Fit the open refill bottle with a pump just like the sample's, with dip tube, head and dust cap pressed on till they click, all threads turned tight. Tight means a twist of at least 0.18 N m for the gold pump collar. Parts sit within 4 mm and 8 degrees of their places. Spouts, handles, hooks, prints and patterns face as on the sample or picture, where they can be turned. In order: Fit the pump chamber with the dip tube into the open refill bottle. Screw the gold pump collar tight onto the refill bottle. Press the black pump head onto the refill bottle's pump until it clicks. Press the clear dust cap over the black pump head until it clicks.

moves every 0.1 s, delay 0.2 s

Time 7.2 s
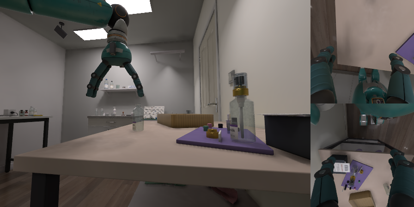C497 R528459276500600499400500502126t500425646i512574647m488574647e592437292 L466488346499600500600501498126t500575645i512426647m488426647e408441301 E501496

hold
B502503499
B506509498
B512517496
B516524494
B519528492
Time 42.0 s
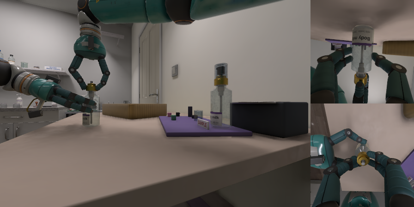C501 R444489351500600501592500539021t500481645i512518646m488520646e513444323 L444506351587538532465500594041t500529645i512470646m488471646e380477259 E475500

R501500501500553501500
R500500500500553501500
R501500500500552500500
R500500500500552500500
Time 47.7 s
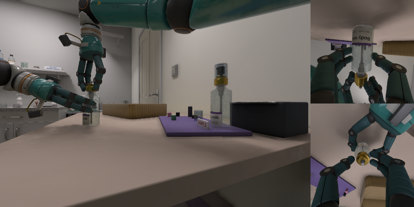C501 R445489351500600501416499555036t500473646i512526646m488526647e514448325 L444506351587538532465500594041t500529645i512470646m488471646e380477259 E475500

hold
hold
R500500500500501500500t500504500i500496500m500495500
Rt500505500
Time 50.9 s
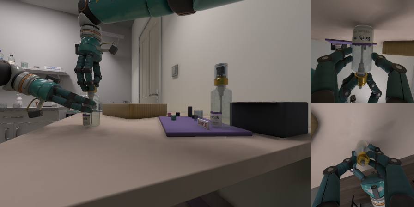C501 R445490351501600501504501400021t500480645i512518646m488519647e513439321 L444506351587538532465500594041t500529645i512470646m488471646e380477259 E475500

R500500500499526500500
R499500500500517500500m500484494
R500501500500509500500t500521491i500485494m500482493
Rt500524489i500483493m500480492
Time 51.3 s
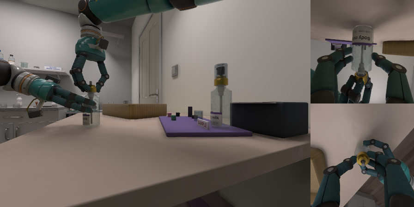C501 R445490351500600500441500419021t500480645i512518646m488519647e513437320 L444506351587538532465500594041t500529645i512470646m488471646e380477259 E475500

Rt500526487i500481492m500478491
hold
R500500500500502500500
R500500500500510500500t500525488
R500500500500519500500
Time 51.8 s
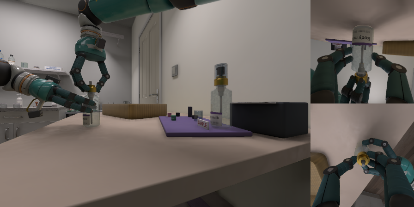C501 R445490351500600500435501424021t500481645i512518646m488519647e513437320 L444506351587538532465500594041t500530645i512470646m488471646e380477259 E475500

R500500499500519500500
R499500499500515500500
R499500500500509500500
hold
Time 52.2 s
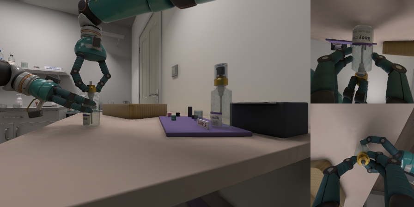C501 R445490351501600500423501436021t500481645i512518646m488519647e513437320 L444506351587538532466500594041t500530645i512471646m488472646e380477259 E475500

hold
R500500500500506500500
R500500500500511501500
R500500500500511501500
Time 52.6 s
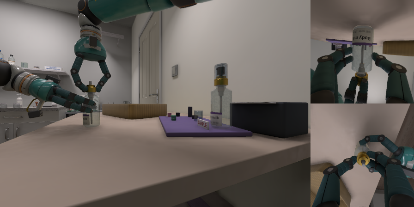C501 R445490351501600501417501444021t500481645i512518646m488519647e513437319 L444506351587538532466500594041t500530645i512471646m488472646e380477259 E475500

R500500500500509500500
hold
hold
hold
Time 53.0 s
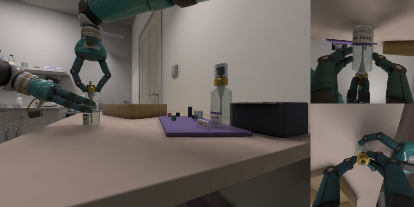C501 R445490351500600501410500456021t500481645i512518646m488520647e513436319 L444506351587538531466500594041t500530645i512472646m488472645e380477259 E475500

Rt500513495i500491497m500487496 Lt500486497i500510498m500510498
Rt500501500i500499500m500499500 Lt500501500i500501500m500501500
Rt500499500i500502500m500501500 Lt500501500i500499500m500499500
Rt500498500i500503500m500503500 Lt500502499i500497500m500497500
Rt500497500i500504500m500504500 Lt500502499i500496500m500496500
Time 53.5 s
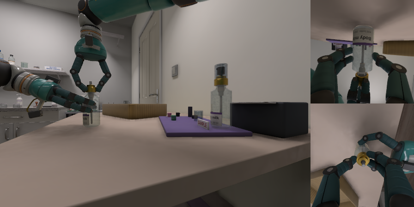C501 R445490351500600501410501457023t500479645i512518646m488521647e513436319 L444506351587538531466500594043t500532646i512471646m488472645e380477259 E475500

R500500500500501500500t500495499i500507500m500506499 Lt500507499i500492500m500492500
Rt500495500m500504500 Lt500515500i500484501m500484501
Rt500497500 Lm500485501
Ri500502501 Li500490500
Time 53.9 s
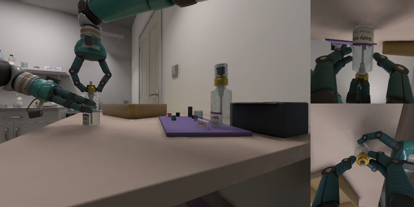C501 R445490351500600501409501458031t500475645i512522646m488525647e513436319 L445506351587538532465500594052t500536645i512467646m488467646e380477259 E475500

Rm500500499
Li500498500m500498500
hold
hold
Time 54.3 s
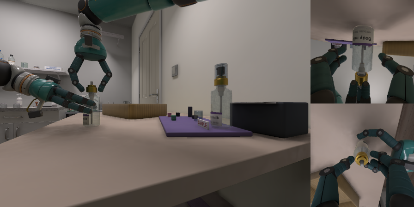C501 R445490351500600501409501458037t500473645i512526647m488527647e513436319 L444506351587538532465500594079t500549645i512453646m488453647e380477259 E475500

hold
R500499500
R500498500
R500498500500487500500
R500499500500465500500
R500499500500450499500
R500499500500446499500
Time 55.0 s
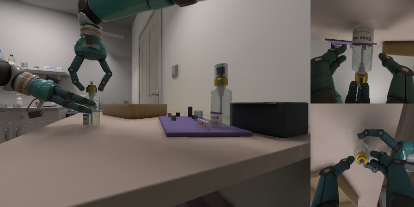C501 R445489351500600501413500451037t500473645i512526647m488527646e513436319 L444506351587538532465500594079t500549645i512452647m488452647e380477259 E475500

R500500500500445500500
R500500500500444500500
R500499500500444500500
R500499500500444500500
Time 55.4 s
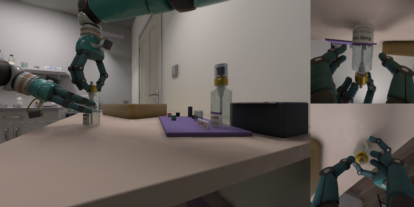C501 R445489351500600500472500404037t500473645i512526647m488527646e513438321 L444506351587538532465500594079t500549645i512452647m488452647e380477259 E475500

R500499501501444499500
R500499500501444499500
R500499500500444500500e500501501
R501499500500444500500
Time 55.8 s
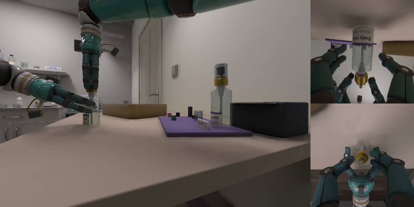C501 R445489351500600501552500414037t500473645i512526647m488527646e513441322 L444506351587538532465500594079t500549645i512452647m488452647e380477259 E475500

R500499500500445500500
R500500500500445499500
R500497500500457499500
R500491500500478500500
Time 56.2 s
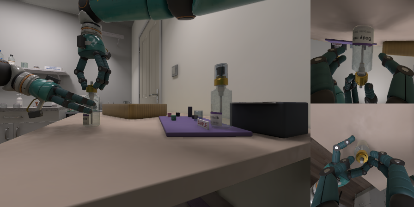C501 R445488351500600500598500480037t500473645i512526647m488527646e514442323 L444506351587538532465500594079t500549645i512452647m488452647e380477259 E475500

R502482501500492500500
R506472503500495500500
R517474510500491500500
R531487519500485500500
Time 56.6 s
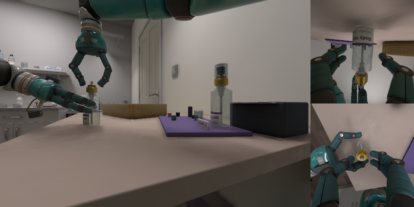C501 R445484351500600500598500521037t500473645i512526647m488527646e513441322 L444506351587538532465500594079t500549645i512452647m488452647e380477259 E475500

R541500526500482500500
R544508527500481500500
R543511526500480499500
R541512525500480499500
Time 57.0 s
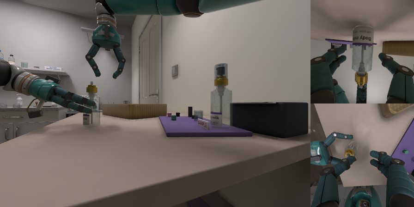C501 R457478358500600500592500540037t500473645i512526647m488527646e521439325 L444506351587538532465500594079t500549645i512452647m488452647e380477259 E475500

R541513525500481500500e533506509
R542514526500481500500
R542514526500481500500
R542513526500480500500
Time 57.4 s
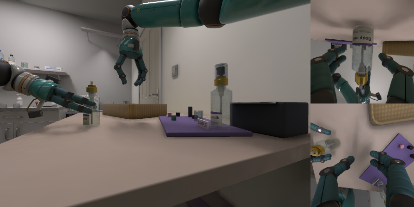C501 R473482368501600500578499562037t500473645i512526647m488527646e537442330 L444506351587538532465500594079t500549645i512452647m488452647e380477259 E475500

R542513526500480499500
R542514526501480499500
R541515525500481500500
R541516525500481500500
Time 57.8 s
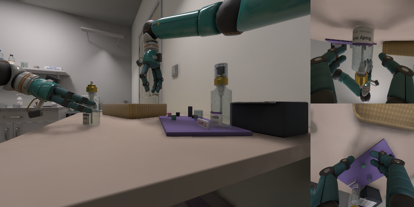C501 R494488381500600500554500584037t500473645i512526647m488527646e548446333 L444505351587538532465500594079t500549645i512452647m488452647e380477259 E475500

R539516524500481500500
R538518523500481499500
R531520519500484499500
R522520514501489500500
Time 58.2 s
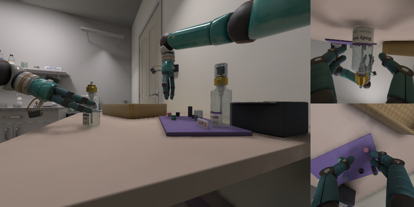C501 R511495392500600500528500596037t500473645i512526647m488527646e556451334 L444505351587538532465500594079t500549645i512452647m488452647e380477259 E475500

R513517508501494500500
R505513503
R500508501
R500505500
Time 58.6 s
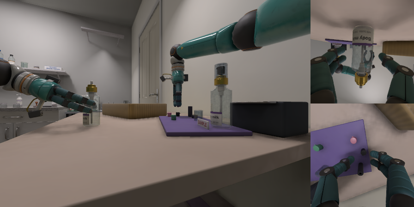C501 R521504398500600501511499599037t500473645i512526647m488527646e560456335 L444505351587538532465500594079t500549645i512452647m488452647e380477259 E475500

R500502500
hold
hold
R499504500500499500500t500504500i500495499m500497500
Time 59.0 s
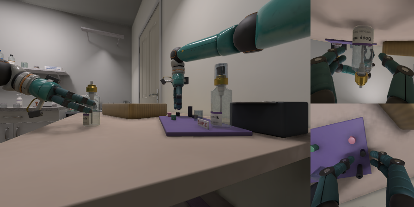C501 R522506399501600501511499599037t500473645i512526647m488527646e560457335 L444505351587538532465500594079t500549645i512452647m488452647e380477259 E475500

R498509500499499500500t500505500m500496500
R498514500i500496500e498501501
R499516501i500498500m500496500e500504501
R500513500t500505498i500496499m500496499e502504501
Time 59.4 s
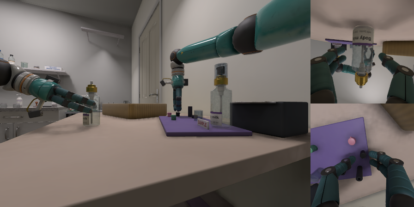C501 R521509399501600500510500599030t500476645i512523646m488524646e560458335 L444506351587538532465500594079t500549645i512452647m488452647e380477259 E475500

R501509500t500501500i500499500m500498500e502505501
R500503500t500504499i500497499m500498499e501501500
R500502500t500498501i500501501m500500501
hold
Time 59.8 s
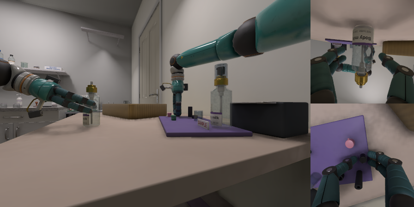C501 R521513399501600500510500599024t500480644i512520646m488521646e560459335 L444506351587538532465500594079t500549645i512452647m488452647e380477259 E475500

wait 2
Rt500504500i500495500m500495500
hold
Rt500505500i500494500m500495500
Rt500504500i500494500m500495500
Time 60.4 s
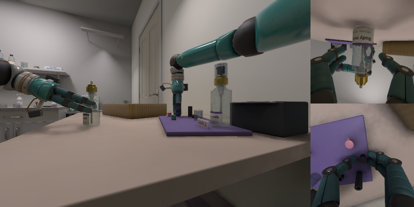C501 R521514399501600500510500599024t500479645i512520647m488520647e560459335 L444505351587538532465500594079t500549645i512452647m488452647e380477259 E475500

Rt500504500i500494500m500495500
Rt500504500i500494500m500495500
Rt500502500i500494500m500495500
Ri500498499m500499499
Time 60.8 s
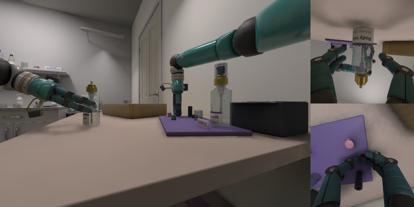C501 R521514399501600500510500599012t500485645i512513647m488514647e560459335 L444505351587538532465500594079t500549645i512452647m488452647e380477259 E475500

Rt500513494i500490495m500491496
R500497499t500524487i500482490m500482491
R500492499500501500500t500531481i500476487m500476488
R498485499500504500500t500529483
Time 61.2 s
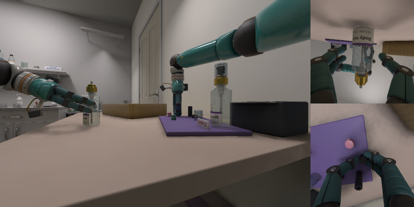C501 R521513399501600500510500599007t500487645i512510647m488511646e560459335 L444505351587538532465500594079t500549645i512452647m488452647e380477259 E475500

R495479497500506500500
R487472493500508500500t500527484m500476488
R480469488500510500500
R471469482500512500500
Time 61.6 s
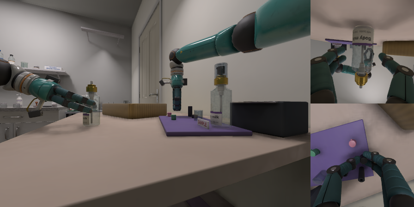C501 R520508398501600500515500599005t500489644i512510646m488511646e559456335 L444505351587538532465500594079t500549645i512452647m488452647e380477259 E475500

R464472478500514500500
R460476476499514500500
R458480474499514500500
R457483474500514500500
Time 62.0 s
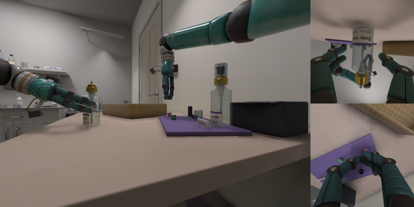C501 R506493390501600500535500594005t500489644i512510646m488511646e555450334 L444505351587538532465500594079t500549645i512452647m488452647e380477259 E475500

R457485474500514500500
R457486473499514500500
R456485473499514500500e470487493
R456485474500514500500
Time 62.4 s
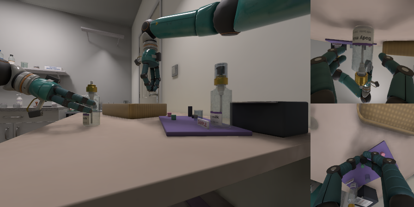C501 R488486378501600500553500585005t500489644i512510646m488511646e545446333 L444505351587538532465500594079t500549645i512452647m488452647e380477259 E475500

R457485474500514500500
R457486474500514500500
R457486474500514501500
R457488473500514501500
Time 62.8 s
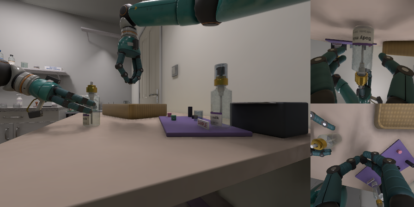C501 R469480367501600499570500571005t500489644i512510646m488511646e532441329 L444506351587538532465500594079t500549645i512452647m488452647e380477259 E475500

R457490474499514500500
R462496477499511500500
R471502482500508500500
R484504491
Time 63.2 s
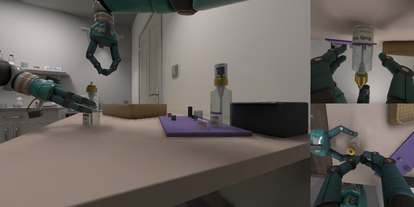C501 R451475355501600498583500556005t500489644i512510646m488511646e515439322 L445506351587538532465500594079t500549645i512452647m488452647e380477259 E475500

R495504497500505500500
R500504500500523500500
R500502500500543500500
R500500500500553500500
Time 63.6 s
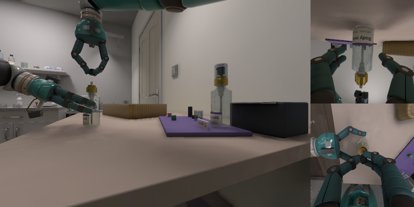C501 R445477351501600499589500545005t500489644i512510646m488511646e508440318 L444506351587538532465500594079t500549645i512452647m488452647e380477259 E475500

R500499500500555499500
R500500500500556499500
R500501500500552499500
R500502501500533500500
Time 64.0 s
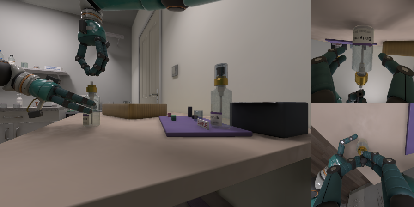C501 R445477351501600499595499470005t500489644i512510646m488511646e508439318 L444506351587538532465500594079t500549645i512452647m488452647e380477259 E475500

R500504500500513500500
R500506500t500526485m500475487
R500505500
R500503500
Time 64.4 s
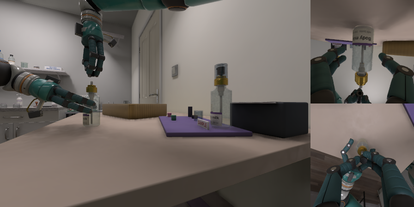C501 R445478351500600499576499435005t500489644i512510646m488511646e509439318 L444506351587538532465500594079t500549645i512452647m488452647e380477259 E475500

hold
R500501500
hold
hold
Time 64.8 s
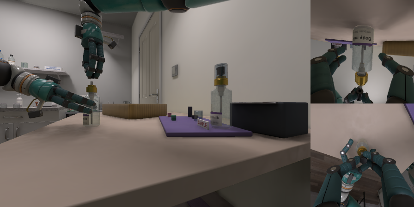C501 R445479351501600499576499435005t500488644i512509646m488511646e509440319 L444506351587538532465500594079t500549645i512452647m488452647e380477259 E475500

hold
R499501502499500497500
R499503502498500495500
R498505500498500496500
R500505500
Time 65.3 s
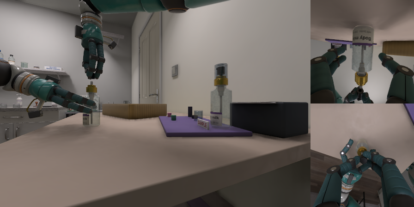C501 R445480352501600499576498435005t500488644i512509646m488511646e507440318 L444506351587538532465500594079t500549645i512452647m488452647e380477259 E475500

R501504501
R501503501
R499503500
hold
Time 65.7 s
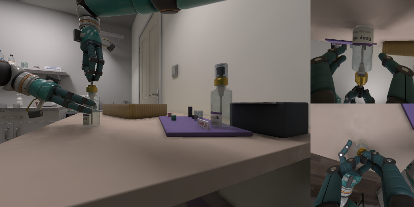C501 R445481352505600496576494435005t500488644i512509646m488511646e504442317 L444506351587538532465500594079t500549645i512452647m488452647e380477259 E475500

hold
hold
R500504500
R500506501499500500500
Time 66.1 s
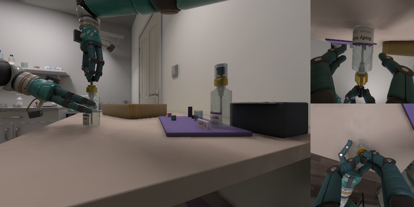C501 R444482352505600497576494435005t500488644i512509646m488511646e504442317 L444506351587538532465500594079t500549645i512452647m488452647e380477259 E475500

R500508501
R500511500
R500513500
R500516501499500499500
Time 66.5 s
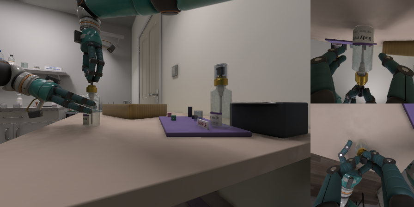C501 R445482352505600496576494435004t500488644i512509646m488511646e504443317 L444506351587538532465500594079t500549645i512452647m488452647e380477259 E475500

R499518501t500527484m500477489
R499518501
R499518501
R499518501
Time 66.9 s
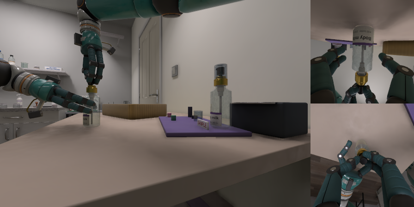C501 R445484352505600496576494435004t500489644i512509645m488511645e505443318 L444506351587538532465500594079t500549645i512452647m488452647e380477259 E475500

R499518501
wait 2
R499514501
R499510501
R499506501
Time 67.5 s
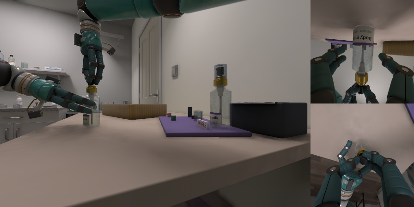C501 R444484352504600496575494435004t500489643i512509645m488511645e505443319 L444506351587538532465500594079t500549645i512452647m488452647e380477259 E475500

R500503501
R500501501
R500500500
hold
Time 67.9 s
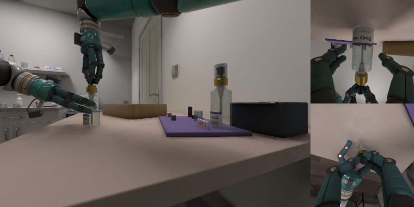C501 R445484352505600495576493435004t500489643i512509645m488511646e504443318 L444506351587538532465500594079t500549645i512452647m488452647e380477259 E475500

hold
Rt500521489i500482491m500482491
Rt500507497i500494498m500494498
R499500500t500499500i500501500m500501500
